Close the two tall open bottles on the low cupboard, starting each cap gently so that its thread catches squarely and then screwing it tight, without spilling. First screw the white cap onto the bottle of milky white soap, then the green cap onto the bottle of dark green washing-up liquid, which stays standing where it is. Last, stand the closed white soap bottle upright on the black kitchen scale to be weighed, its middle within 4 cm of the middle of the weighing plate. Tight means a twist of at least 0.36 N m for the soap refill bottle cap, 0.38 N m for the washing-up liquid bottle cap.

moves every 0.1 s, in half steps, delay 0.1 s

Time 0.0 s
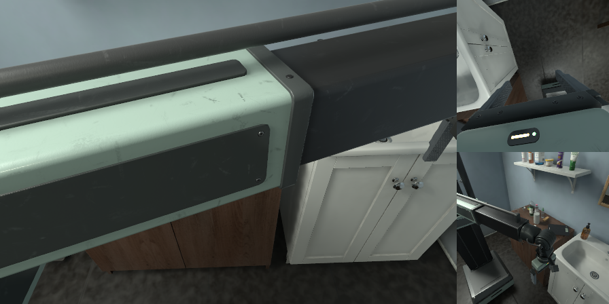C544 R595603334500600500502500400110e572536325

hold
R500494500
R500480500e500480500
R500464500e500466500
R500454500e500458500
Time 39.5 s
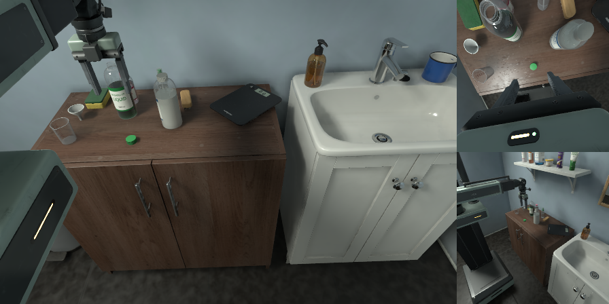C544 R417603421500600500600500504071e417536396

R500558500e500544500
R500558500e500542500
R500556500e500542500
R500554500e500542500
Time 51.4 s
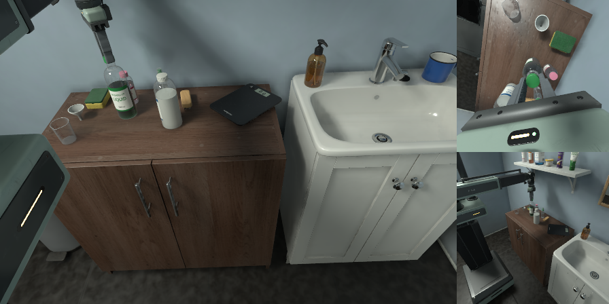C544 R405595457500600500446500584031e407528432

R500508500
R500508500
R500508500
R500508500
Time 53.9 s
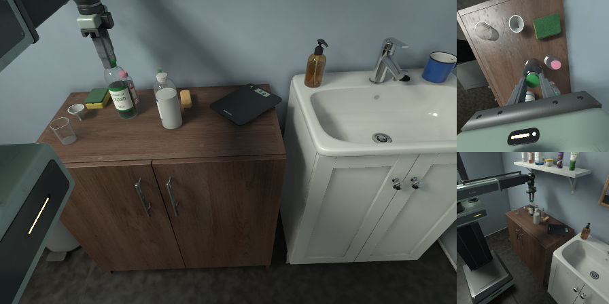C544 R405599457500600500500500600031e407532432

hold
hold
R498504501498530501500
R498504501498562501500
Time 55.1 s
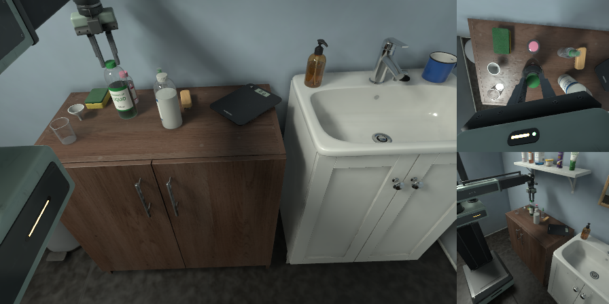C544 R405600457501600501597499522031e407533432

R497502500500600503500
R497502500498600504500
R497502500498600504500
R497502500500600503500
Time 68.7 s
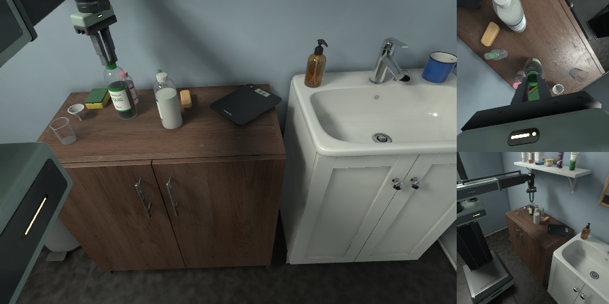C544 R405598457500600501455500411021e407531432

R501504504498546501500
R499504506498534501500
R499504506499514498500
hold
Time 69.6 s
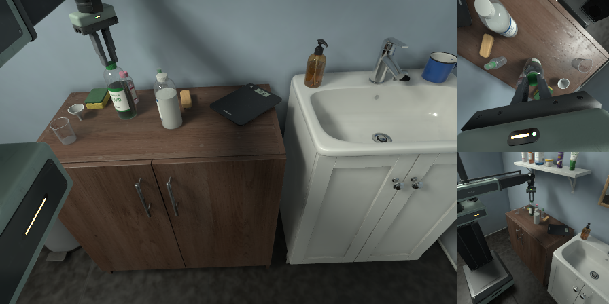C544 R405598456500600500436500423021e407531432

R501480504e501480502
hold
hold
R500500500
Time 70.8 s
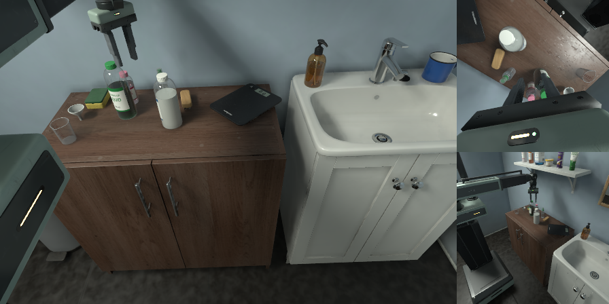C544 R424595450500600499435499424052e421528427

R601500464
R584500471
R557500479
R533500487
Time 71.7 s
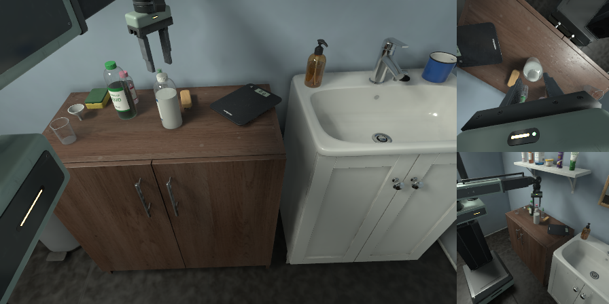C544 R447595442500600499435499424051e443528418

R500506500
R500518500e499518498
R500532500e499532498
R500540500e499540498
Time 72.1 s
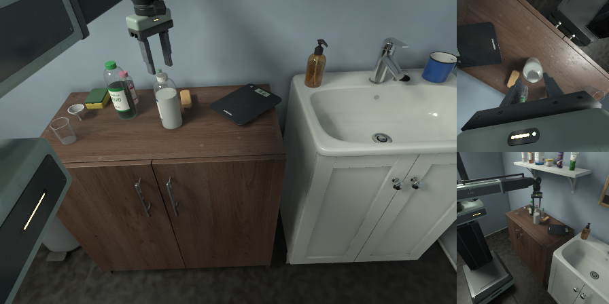C544 R447598442500600499435499424051e443530418

R500538500e499538498
R500526500e499526498
hold
hold
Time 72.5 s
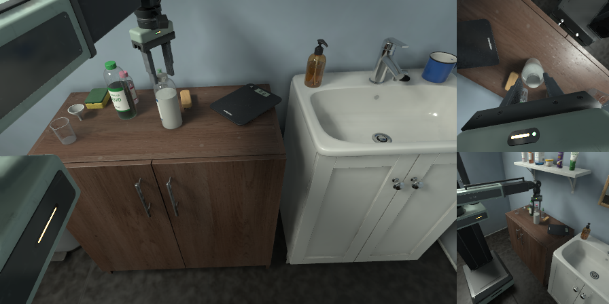C544 R447605442500600499435499424051e443538418

hold
hold
R500498500502500499460
R500498500502500499460
R500500500500500500460
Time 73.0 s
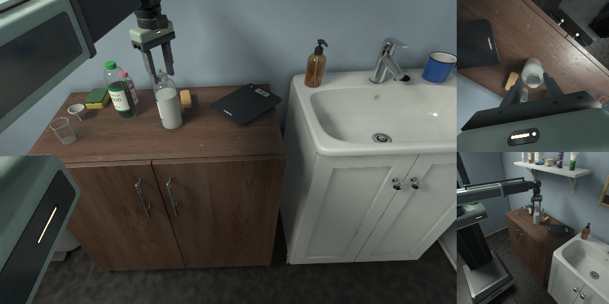C544 R447605442500600500435500424051e443537417

R500500500498500501460
R500500500500500500490
R500500500500500500490
R500500500500500500490
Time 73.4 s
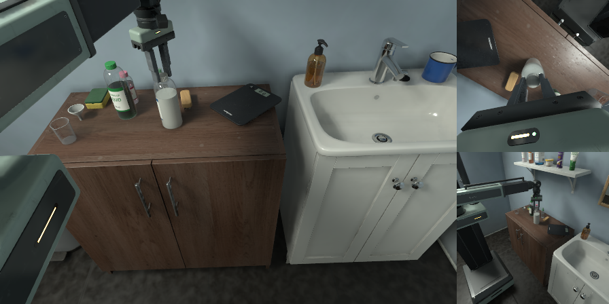C544 R447604442501600500435500424031e443537417

hold
hold
hold
hold
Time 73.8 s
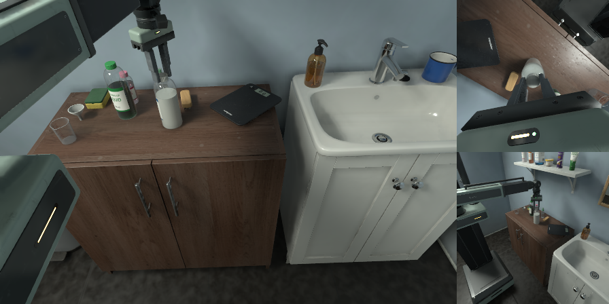C544 R447604442501600500435500424031e443537417

R500496500
R500484500e503484500
R500470500e503470500
R500462500e503464500
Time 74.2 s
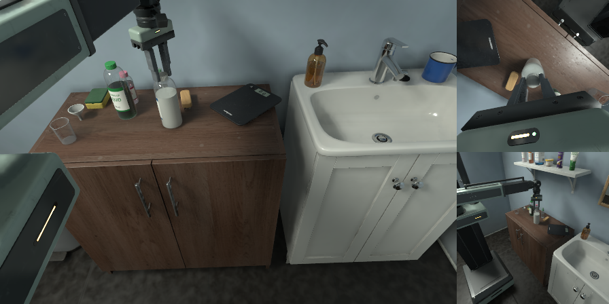C544 R447603442500600500435500424031e443536417

R500466500e503468500
R499480498
hold
hold
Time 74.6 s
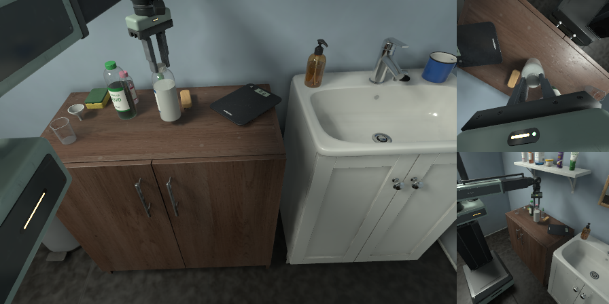C544 R447597442500600500435500424031e443529417

hold
R502500499
R503500500
R514500502
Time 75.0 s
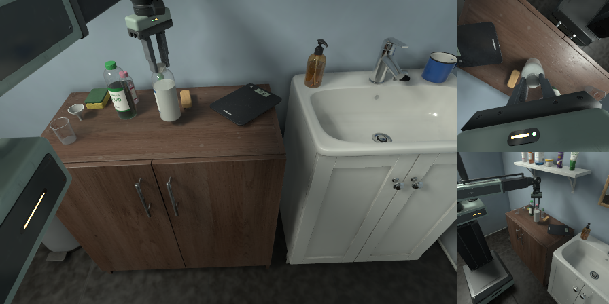C544 R447597442500600500435500424031e443530417

R530500507
R562500516
R594500524
R606500530
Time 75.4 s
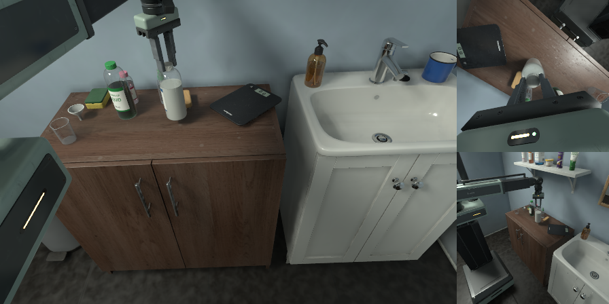C544 R455597444500600500435500424031e450530419

R606500530
R604500531
R603500532
R602500535
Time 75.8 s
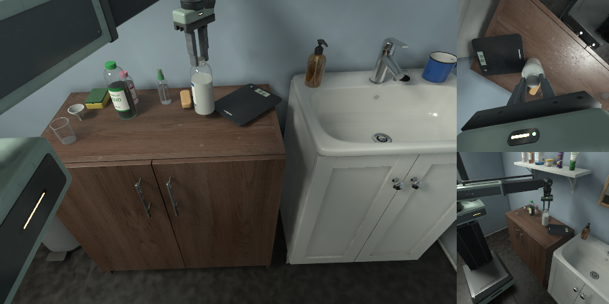C544 R478597450500600500435500424031e471530427

R601498536
R591498534
R575498529
R550498520
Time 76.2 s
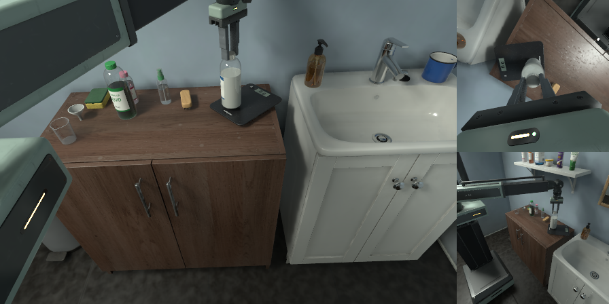C544 R500597458500600500435500424031e491530435

R528498511
R514500505
hold
hold
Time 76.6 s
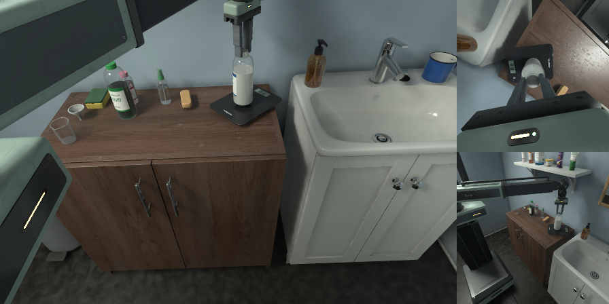C544 R508597461500600500435500424031e498530439

R499498498
hold
hold
R500500500
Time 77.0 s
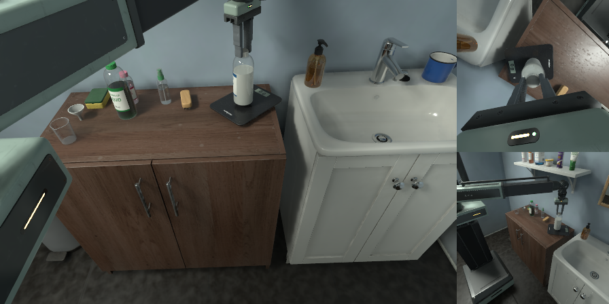C544 R508597461500600500435500424031e498530439

R500504500e501508502
R499506498e501510502
R499506498e500510500
R500506500e501510502
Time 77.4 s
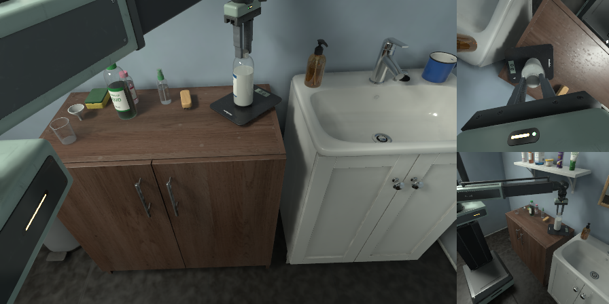C544 R508598461500600500435500424031e498531439

R500508500e501512502
R500506500e501510502
R499504498e501508502
R499504498e501506502
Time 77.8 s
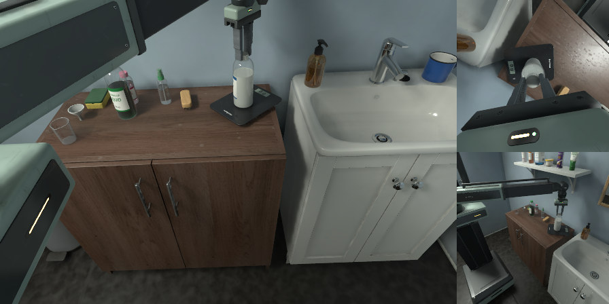C544 R508600461500600500435500424031e498532439

Re501506502
hold
hold
R500498500
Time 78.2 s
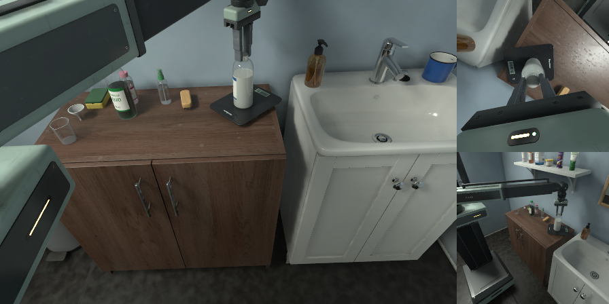C544 R508600461501600500435500424031e497533439

hold
R500498500
hold
R500502500500500500519
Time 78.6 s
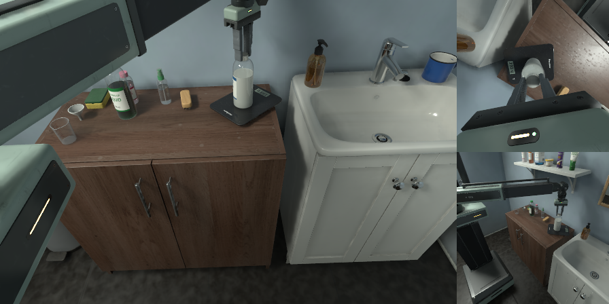C544 R508600461500600500435500424031e497533439

hold
hold
hold
hold
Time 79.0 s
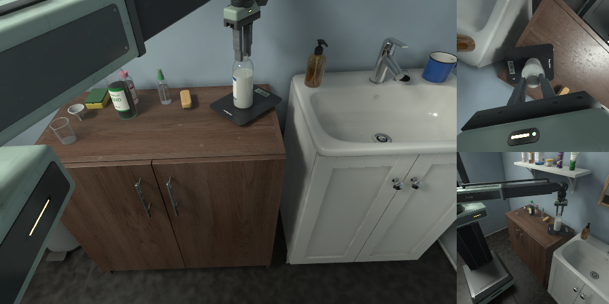C544 R508600461501600500435500424031e497533439

hold
hold
hold
R500496500
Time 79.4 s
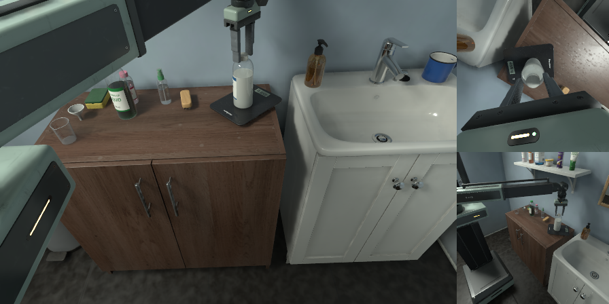C544 R508600461500600500435500424050e498533439

R500484500e499484498
R500472500e499472498
R500468500e499468498
R500478500e499478498
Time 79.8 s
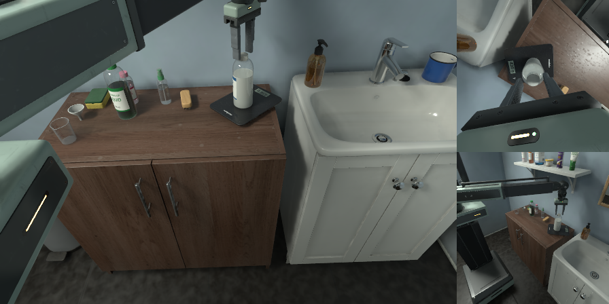C544 R508596461500600500435500424050e498528439

hold
hold
hold
hold
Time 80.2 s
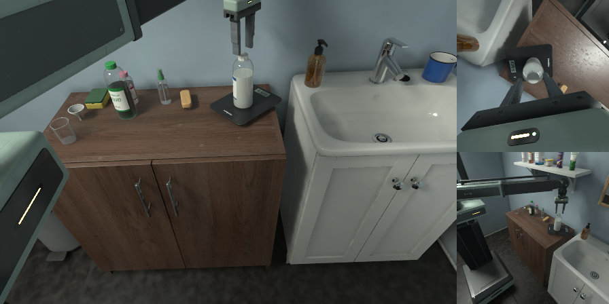C544 R508594461500600500435500424050e498527439

R493500485500500500540
R485500467500500500540
R470498437500500500540
R459500413500500500540
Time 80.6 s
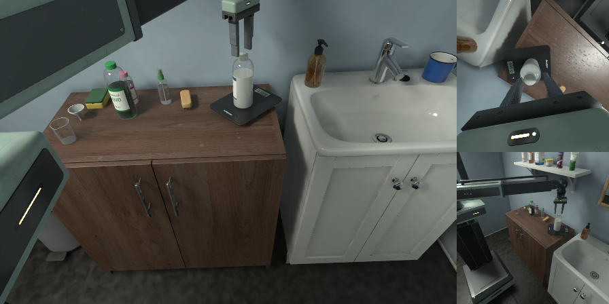C544 R506594458500600500435500424059e496527435

R459500413500500500521
R465500428
R476500453
R487500472
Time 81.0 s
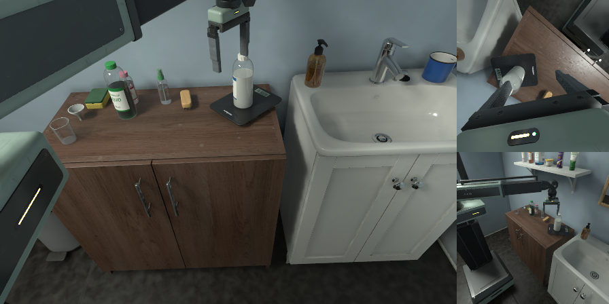C544 R498594440501600500435501424110e487527417

R495500486
hold
hold
hold
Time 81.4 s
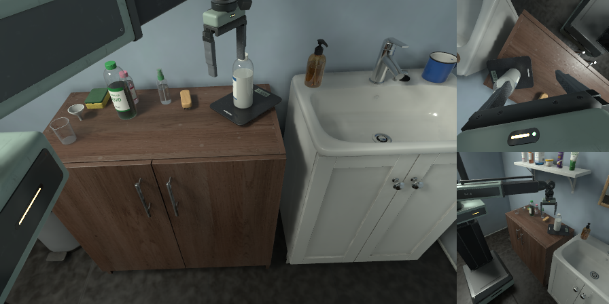C544 R496594436501600500435500424110e485527414

hold
hold
hold
hold
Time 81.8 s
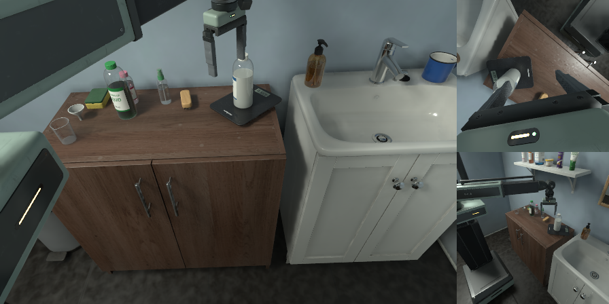C544 R496594436500600500435500424110e486527414

hold
hold
hold
hold
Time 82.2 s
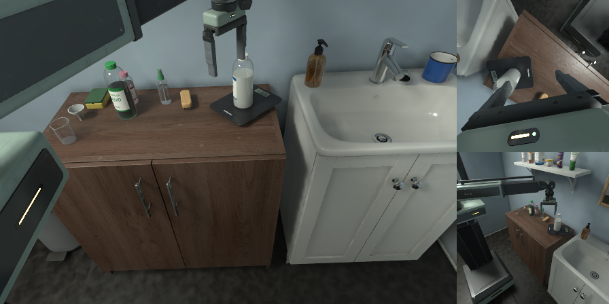C544 R496594436500600500435500424110e486527414

done
